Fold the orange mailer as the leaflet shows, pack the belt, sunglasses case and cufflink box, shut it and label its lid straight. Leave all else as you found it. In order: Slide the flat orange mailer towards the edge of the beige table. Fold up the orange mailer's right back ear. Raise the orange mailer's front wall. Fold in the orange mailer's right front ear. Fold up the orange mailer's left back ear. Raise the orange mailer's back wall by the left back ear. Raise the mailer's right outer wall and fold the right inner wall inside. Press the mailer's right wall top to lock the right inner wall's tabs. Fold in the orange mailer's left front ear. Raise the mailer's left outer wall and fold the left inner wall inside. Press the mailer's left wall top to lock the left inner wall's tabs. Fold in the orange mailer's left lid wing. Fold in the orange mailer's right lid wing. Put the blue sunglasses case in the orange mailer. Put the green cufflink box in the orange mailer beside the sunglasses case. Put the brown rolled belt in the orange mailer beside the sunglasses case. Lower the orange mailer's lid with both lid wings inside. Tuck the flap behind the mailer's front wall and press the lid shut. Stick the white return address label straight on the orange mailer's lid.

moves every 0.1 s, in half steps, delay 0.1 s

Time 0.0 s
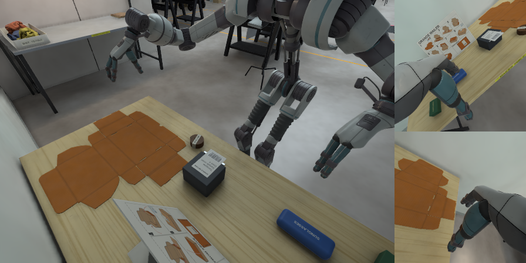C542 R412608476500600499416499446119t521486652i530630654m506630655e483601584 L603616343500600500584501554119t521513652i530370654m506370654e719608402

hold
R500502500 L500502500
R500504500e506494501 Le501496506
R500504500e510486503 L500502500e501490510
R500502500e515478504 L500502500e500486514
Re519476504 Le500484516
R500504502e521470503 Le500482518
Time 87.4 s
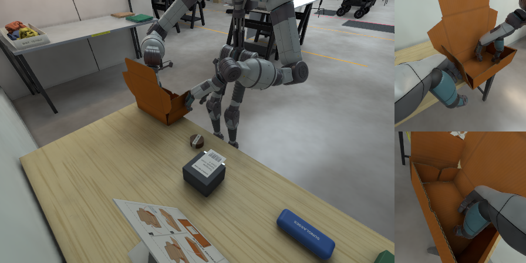C542 R443655481499600501492501400045t521526653i530590655m506591655e430600620 L497641459480593531587502550054t521478653i530403655m506406655e632622497

L479478495482534500500i500501500
L477480497482534504500
L477482497483534506500i500501500
L474486501483532508500
L471492506483532510500e482496486
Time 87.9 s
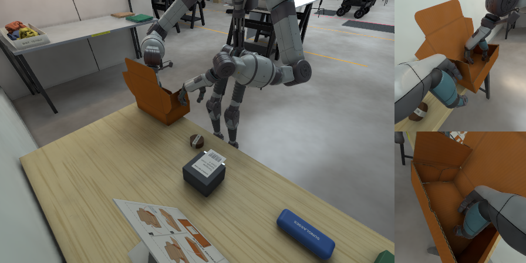C542 R443655481499600501492500400044t521526653i530590655m506591655e430600620 L493635458487597520598509519052t521479653i529406654m506405655e628615484

L467498512483532512500
L466500515485530512500i501494501
L475502511493520507500i501491501
Li501491501
Ri500510501 Li501491501
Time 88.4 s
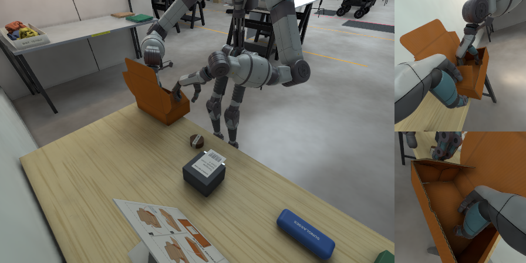C542 R443655481499600501492500400045t521526653i530590655m506591655e430600620 L486633460483598510598518492051t521479653i530409654m506405655e624614481

hold
hold
hold
Ri501510501 L492510499496514503500
L488516502492530503500
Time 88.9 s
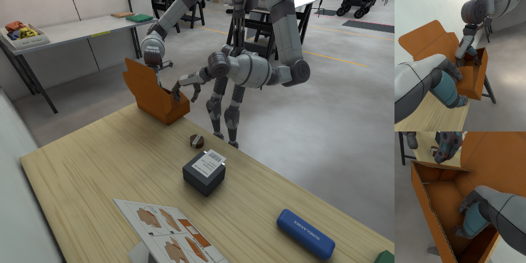C542 R443655481499600501492500400045t521526653i529591655m506591655e430600620 L486633460482598510598519491053t521479653i530404655m506405655e624614481

L486516502492536503500i500497500
L486518502494536501500t500501500m500499500
Ri501510501 L484522502496532501500i500499500
L481528507500526502500
L479530507502524502500i500501500
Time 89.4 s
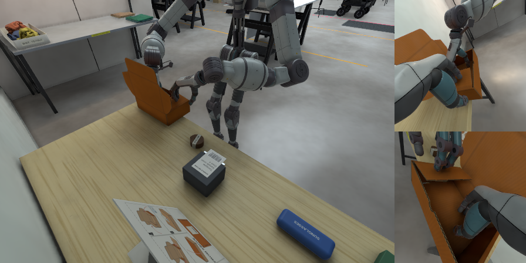C542 R443655481499600501492501400045t521526653i530591654m506591655e430600620 L483637461482598509590520461055t521479653i530401655m506405655e618611475

Rm500499500 L481532507502524502500m500499500
L486538498503522504500t500499500i500501500
L493548495505520505500t500501500i500503500
L495548493507516507500
Ri501509502 L495542493507512505500t500501500m500500501
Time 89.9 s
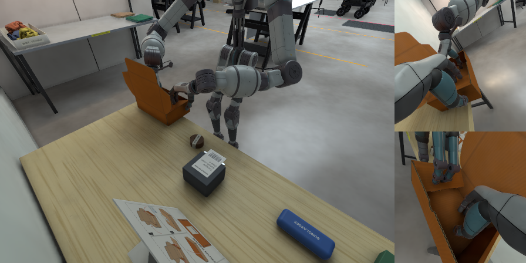C542 R443655481499600501492501400045t521526653i530591654m506591655e430600620 L479646463481597515579525444055t521479653i530402655m506404654e610613475

L497526494
L497512496500502500500
hold
hold
Lt500499500
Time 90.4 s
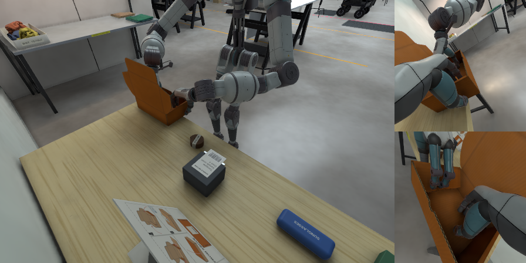C542 R443655481499600501492501400044t521526653i530591655m506590655e430600620 L478651462478596519574529440055t521480653i530404655m506404655e608614476

L499506496t500497500i500503500m500502500
Ri500509501 Lt501494499i500505499
Lm500503499
L499504496502500500500t500495499i500504499m500503499
L499504494i500504500
Lt500498500
